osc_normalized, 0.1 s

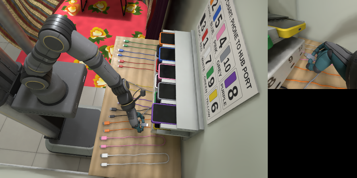R 514 -110 68, 61 -5 -79, -4 -100 3, 6, tips 15 26 90, 15 51 92, 5 38 53. Base. Camera 459 -325 832, -1 46 -89, 99 10 4

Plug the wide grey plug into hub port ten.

[0.010, -0.001, -0.004, 0.000, 0.000, 0.000, 1.00, 0.000, 0.000, 0.000, 0.000, 0.000, 0.000, 0.000, 0.000, 0.000, 0.000, 0.000, 0.000]
